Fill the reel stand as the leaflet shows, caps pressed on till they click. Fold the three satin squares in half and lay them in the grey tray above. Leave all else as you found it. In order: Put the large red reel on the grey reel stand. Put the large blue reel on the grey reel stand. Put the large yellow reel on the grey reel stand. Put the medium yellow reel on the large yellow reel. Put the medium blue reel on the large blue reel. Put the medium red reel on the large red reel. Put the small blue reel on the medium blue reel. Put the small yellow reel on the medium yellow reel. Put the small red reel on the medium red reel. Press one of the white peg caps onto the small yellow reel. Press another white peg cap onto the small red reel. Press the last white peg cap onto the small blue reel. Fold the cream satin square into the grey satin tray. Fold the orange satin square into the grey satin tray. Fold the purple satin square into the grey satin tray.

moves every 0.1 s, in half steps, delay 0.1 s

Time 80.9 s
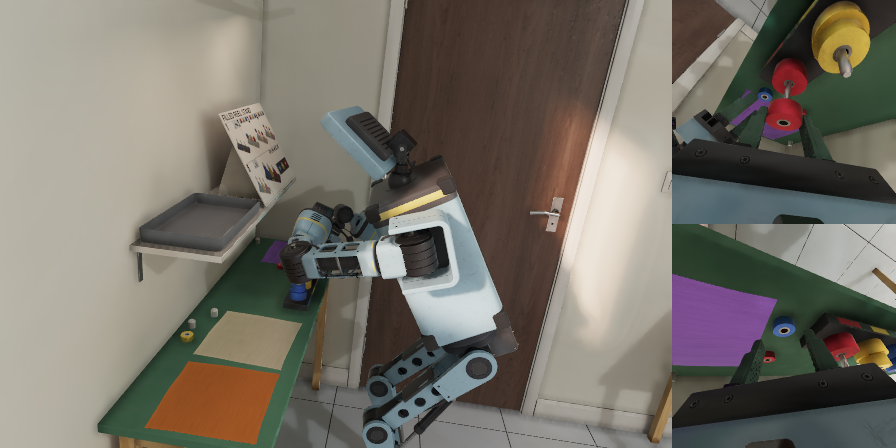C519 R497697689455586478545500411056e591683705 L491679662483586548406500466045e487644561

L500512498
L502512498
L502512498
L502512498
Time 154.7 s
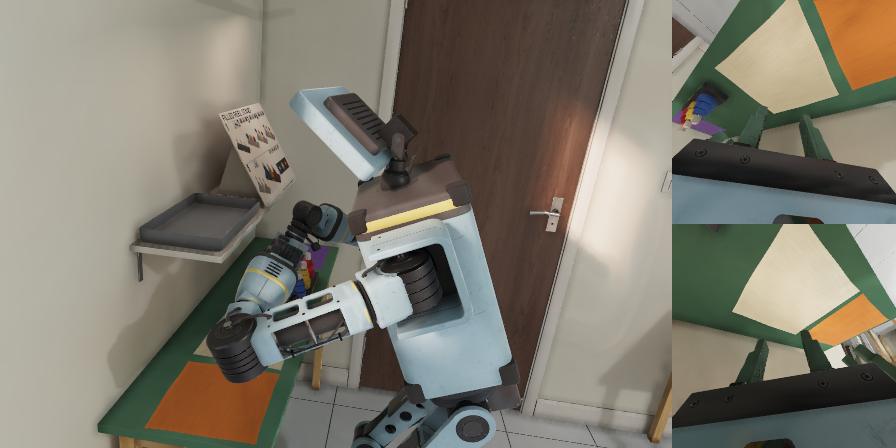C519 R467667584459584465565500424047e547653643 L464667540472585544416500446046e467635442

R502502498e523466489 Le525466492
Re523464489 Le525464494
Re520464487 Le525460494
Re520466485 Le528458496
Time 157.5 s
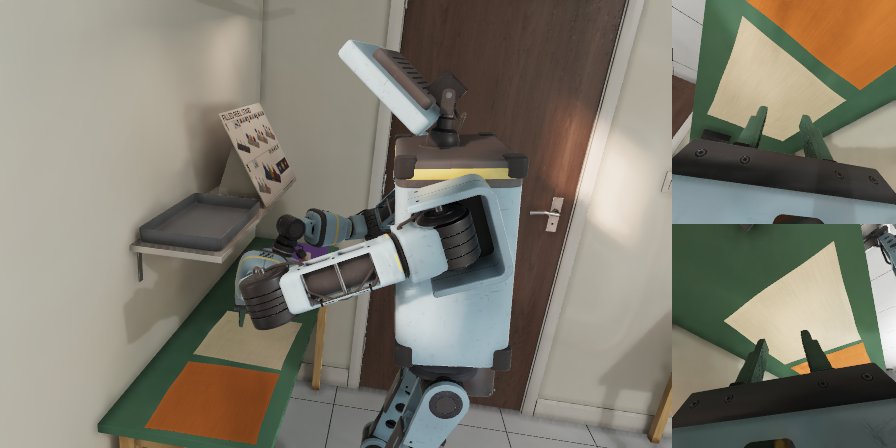C519 R464684583476594476585508448047e546636631 L457683540484594531403491478046e479612449

R492534501516482496500 L484534498486520500500
R492534501514482496500 L484532498486520500500e502496538
R492536501513482492500 L486534498486520500500
R492536503513482490500 L486534498486520498500
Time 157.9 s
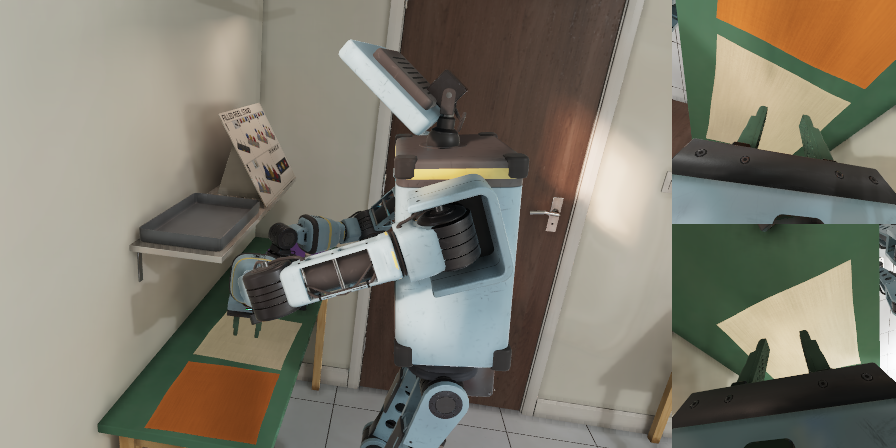C519 R462691584483597483592510461044e541636628 L454691540489597523401490494046e480612456

R493538505513482490500 L489540496487520494500
R489536506512482488500 L488538498487520492500
R491532505510484488500 L491534497489518492500
R493528505509486491500 L493530497489516494500
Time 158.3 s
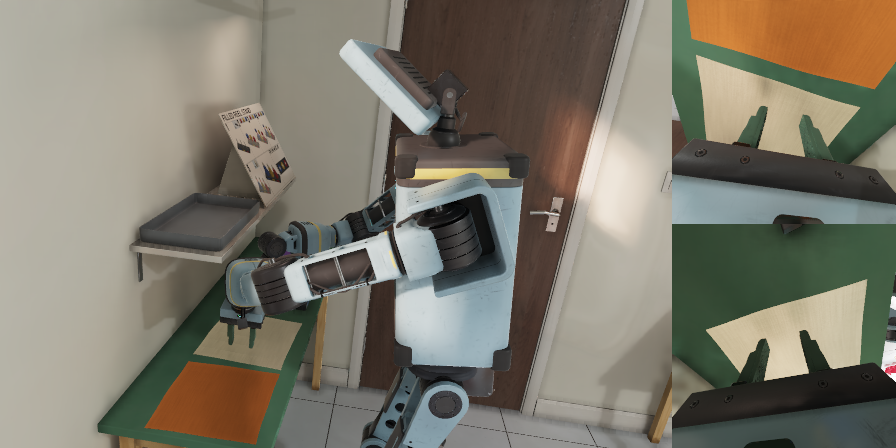C519 R460699585493599490597504475044e534636623 L451699539497599514401495510046e482614465

R495522505507490493500 L491522497491512495500
R496516503505494495500 L496516499493508497500
R496506501502496498500
L498502500
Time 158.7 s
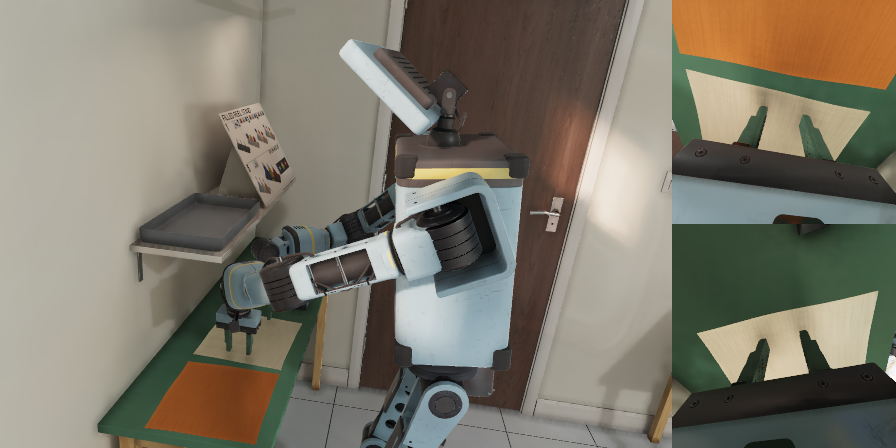C519 R459704585499600494598500481044e529636619 L450704539501600509402499518046e485617473

hold
L500500500
R502502502
R502510502 L502508500
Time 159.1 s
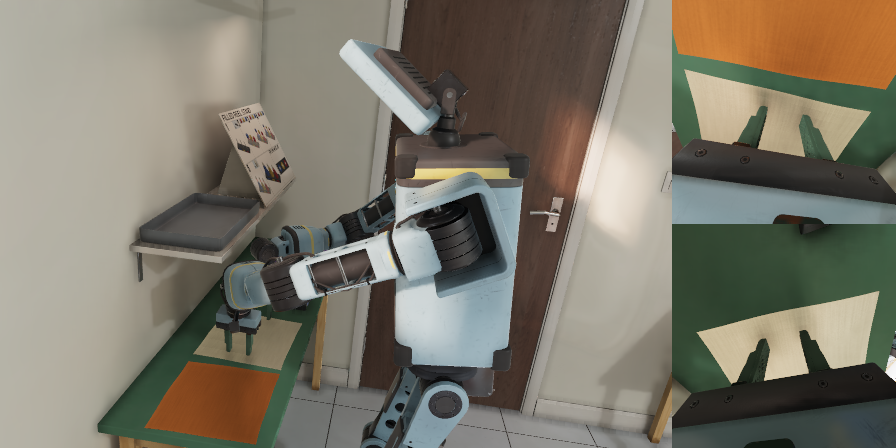C519 R459704585499600494598500482044e529636618 L450704539501600509402499518046e485617474

R505518503 L502516500
R502516502 L502514500
R500508500 L500508500
R500506498 L500506500
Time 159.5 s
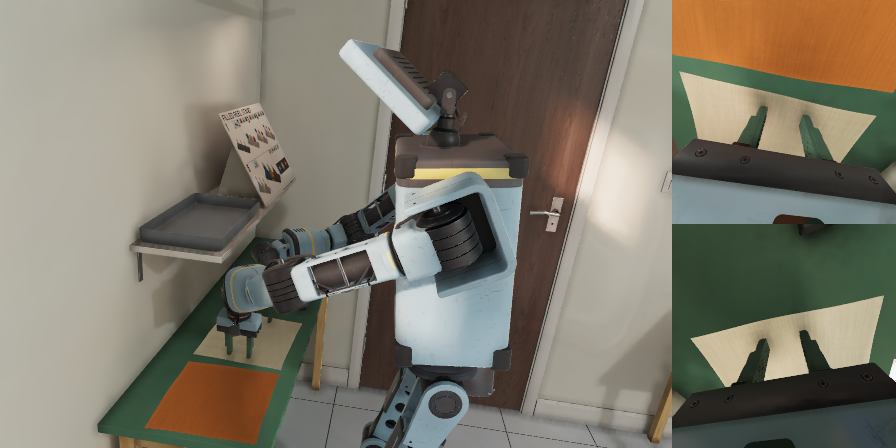C519 R460707586499600494598500482044e530637618 L450707539501600509402499518046e487618475

R500506500 L502506500
R500506500 L502508502
R498506500
R498508500 L502506500
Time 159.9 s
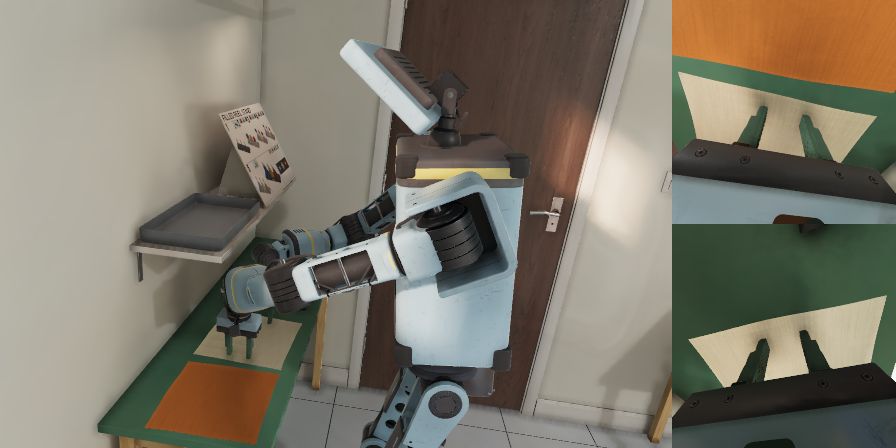C519 R460708586499600494598500482044e530637617 L450707539501600508402499518046e487618475

L500506500500500500497
R500506500
hold
R498504500
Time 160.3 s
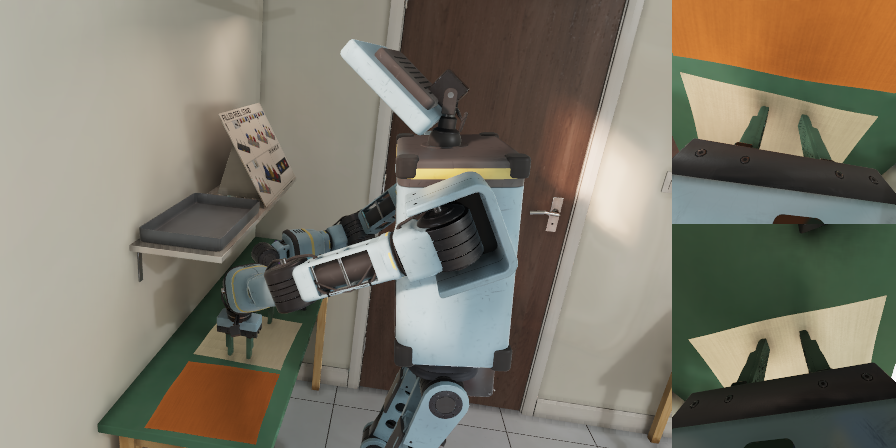C519 R460708586499600495598500482044e530637617 L451707539501600508402500518043e487618476

R498504500500500500500 L498504500
hold
hold
R500504500500500500495 L498504500502500502496
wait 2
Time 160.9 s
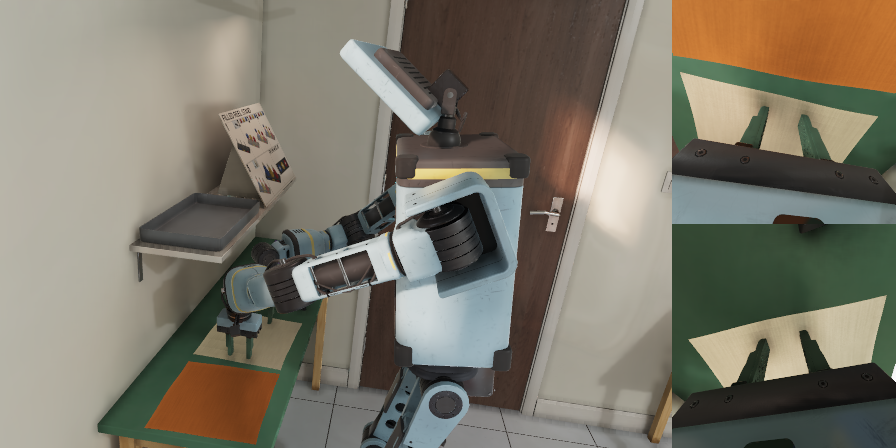C519 R460708586499600495598500482040e529637617 L451707539501600509402500519039e487618475

L498506500500500500497
R498506500500500500494 L498506500500500500494
L496504501
hold
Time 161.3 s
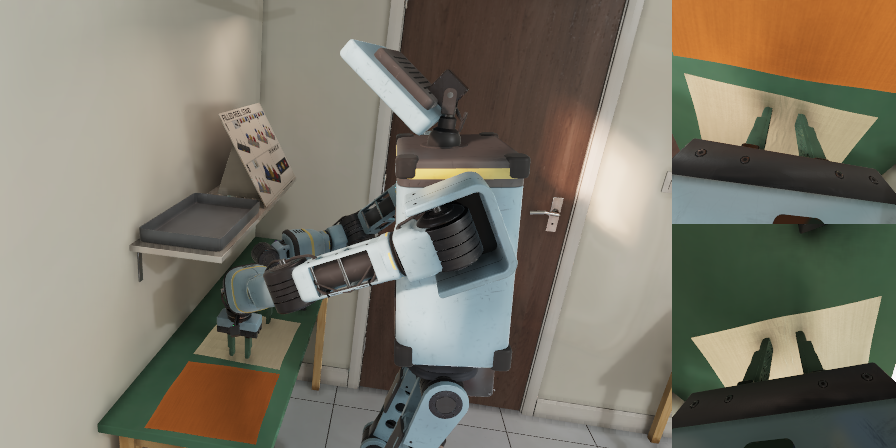C519 R460708586499600495598500482033e529637617 L451707539501600509402500519034e487619475

L498506500
R500506500500500500494 L498506500500500502494
hold
hold
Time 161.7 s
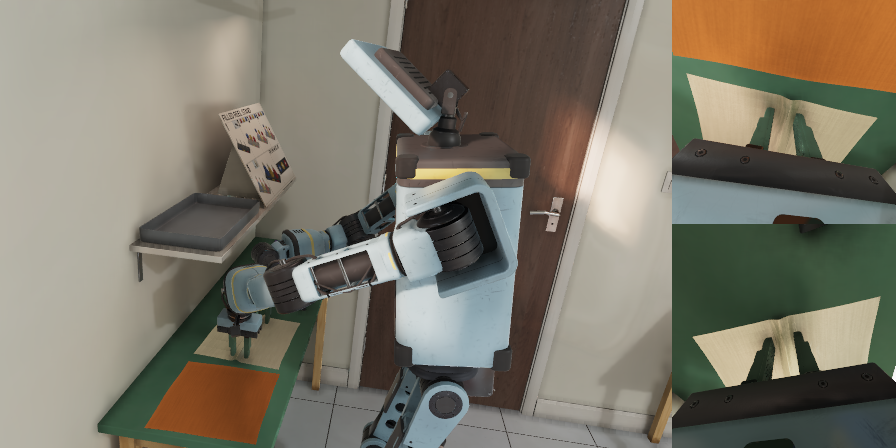C519 R460708586499600495598500482028e529637617 L451707539501600509402499519028e487619475

hold
R500506500498500500494 L496504501500500500494
hold
R500506500500500500500
L498506500
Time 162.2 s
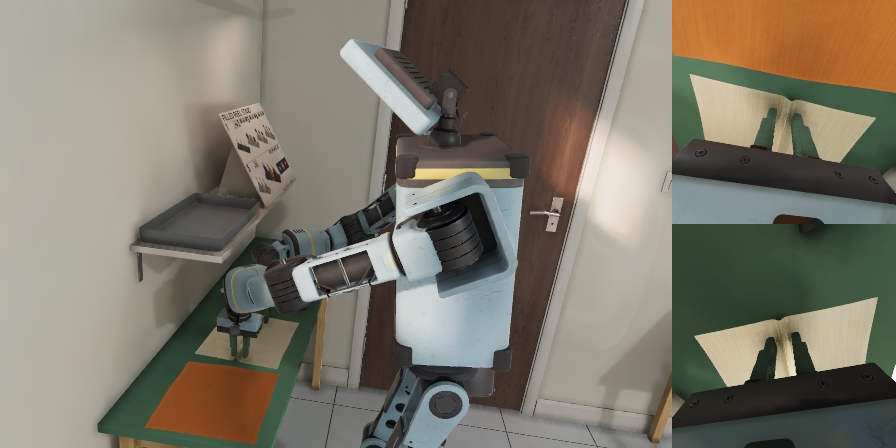C519 R460708586499600495598500481022e529637617 L451707539502600508402500519022e487619476

R500506500500500500494 L498506500500500502494
hold
hold
hold
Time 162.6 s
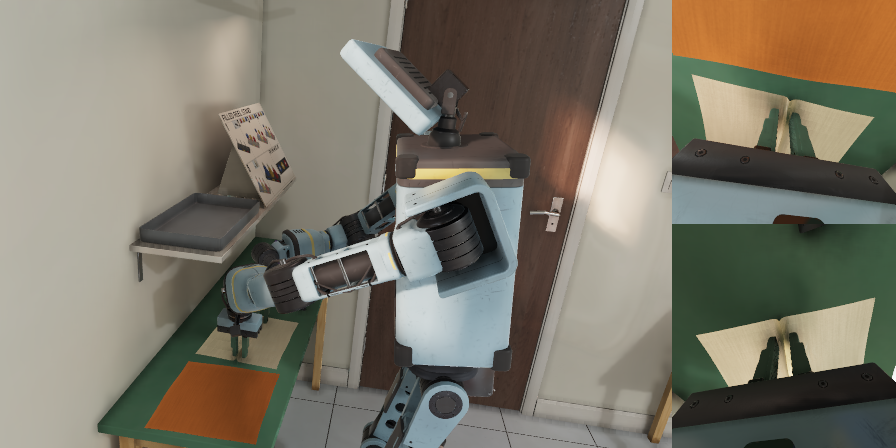C519 R460708586499600495598500481017e529637617 L451707539501600508402499519017e487619475

R498506500500500500494 L498504500500500500494
hold
L496506501
hold
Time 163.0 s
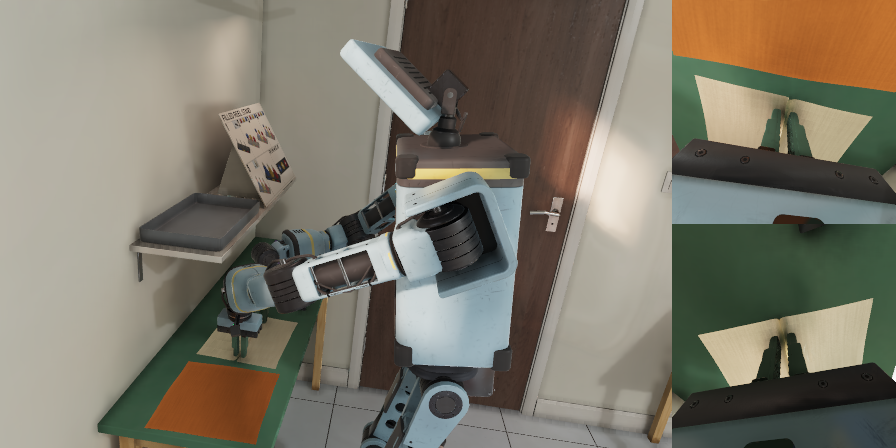C519 R460708586499600495598500481011e529637617 L451707539501600508402500519011e487619476

R500506500500500500497 L498506500500500502497
R500506500500500500504
hold
hold
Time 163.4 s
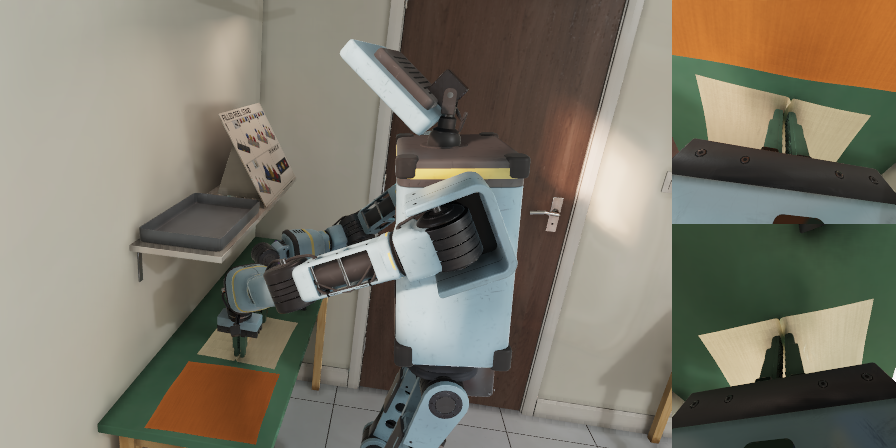C519 R460708586499600495598500481006e529637617 L451707539501600508402499519006e487618475

R500508500498500500490 L498506498502500500495
hold
R498506500
hold
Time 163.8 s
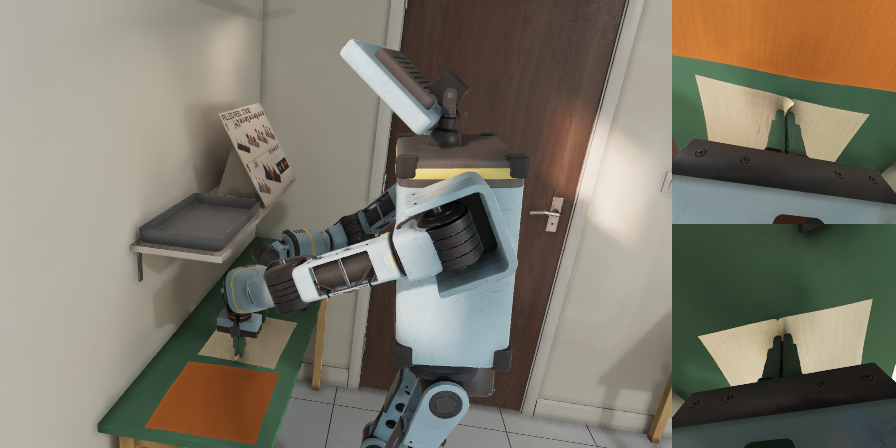C519 R460708586499600495598500481002e530637617 L451707539501600509402499519002e487619475

hold
R500506500500500500500
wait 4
R500498500500500502500 L500500500499500504500
R502492500501500506500 L502494500499498506500
R504484499501500510500 L504484499501498510500
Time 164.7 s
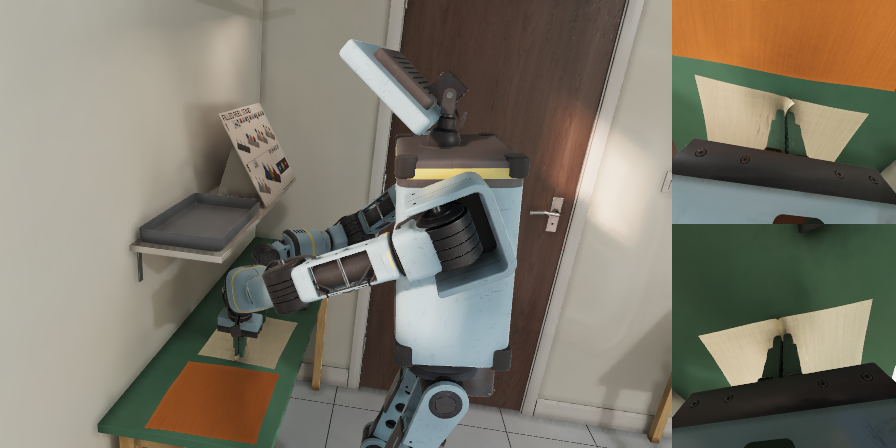C519 R460707586498600495598501481002e530637618 L451707539499600509402497519002e486618475

R508478499504500512500 L506478497502498512500
R508476499504500514500 L508476499500500512500
R508478501502502514500 L508476499500500512500
R506478499502502512500 L508478499500498512500
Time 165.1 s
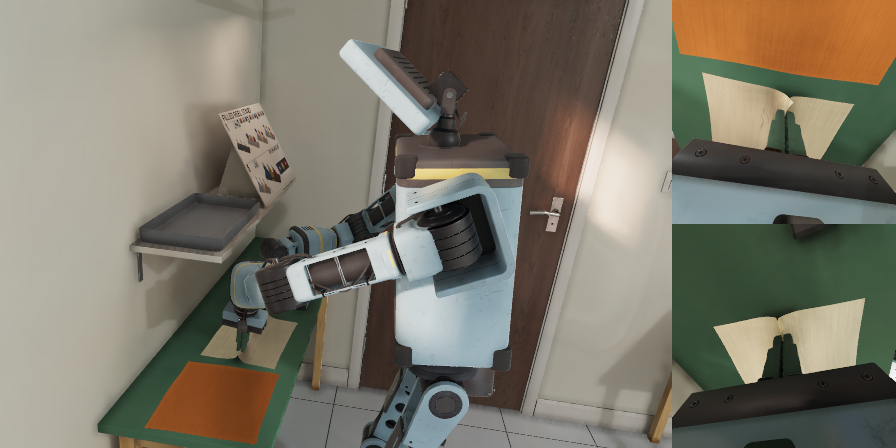C519 R461702585488599498598511482002e534637622 L452702539490599509402488518002e483616469

R506478499504500512500 L508478499501498510500
R506480499503500510500 L506482499501500510500
R506486499501500508500 L506488499501500508500
L504494499
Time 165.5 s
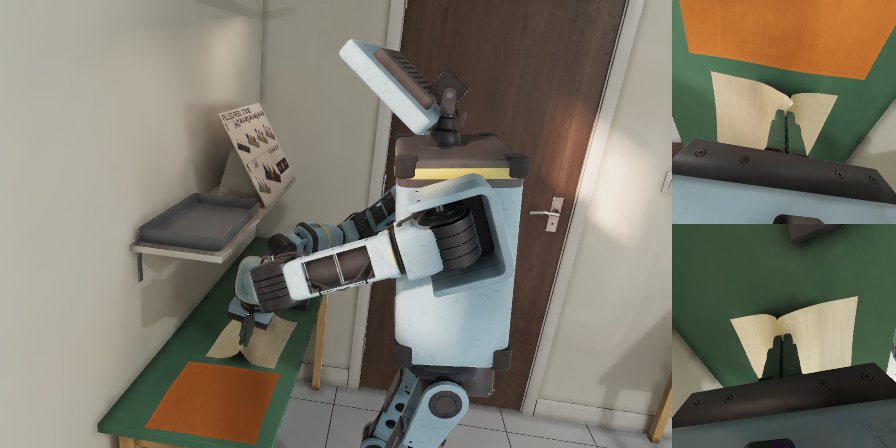C519 R462697585480598500596520481002e539636626 L454697538481598510404480517002e481613464

L500498500
R500500500
hold
hold
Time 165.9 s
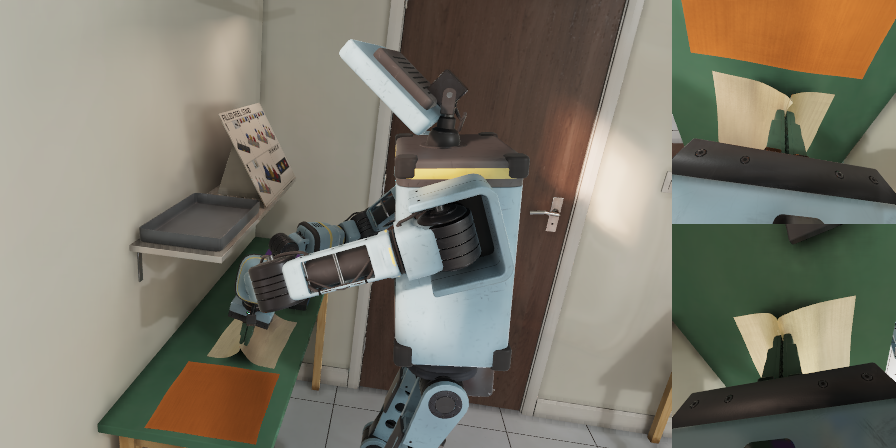C519 R462697585479598499596520481002e539636626 L454696538481598510404480516002e481613464

R502496500500500502500 L502494500500500502500
R504488499503500504500 L504488499501500506500
R506482499503500508500 L506482497499500508500
R508478497501500508500 L510478497499498508500e491482493
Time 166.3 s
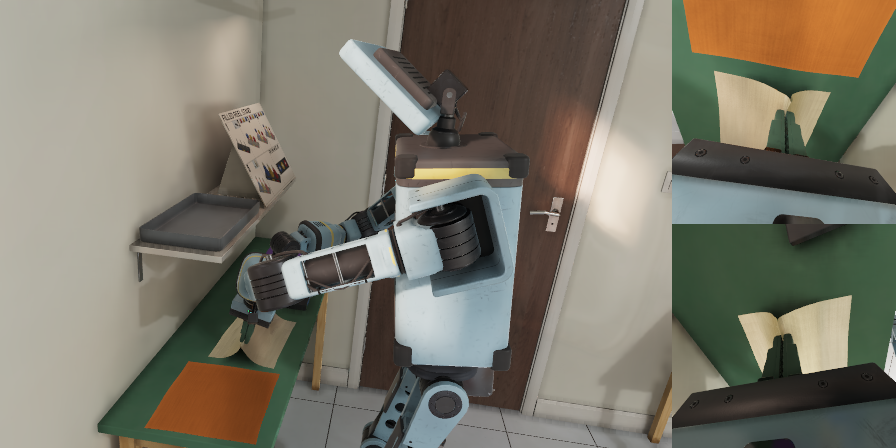C519 R463695585476597501595524482002e540636627 L454694538477597510404476516002e480611463

R508472497501500510500 L510472499501498508500
R508468497504500512500 L508468497501500510500
R510462497504500512500 L512462496500500512500
R512456496504500514500 L514456496500498514500
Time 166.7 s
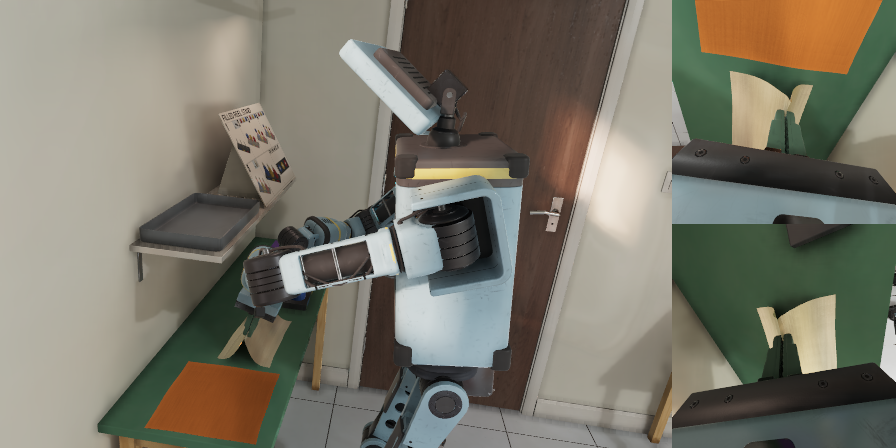C519 R465689584469595502594530482002e542635629 L456688538471595511406470516002e478608461

R514450496504500516500 L514450496500498516500
R513448494504500516500 L513448494500498516500
R513442494504500516500 L515442494500498516500
R513440492504498516500 L515440492500498516500e489466494
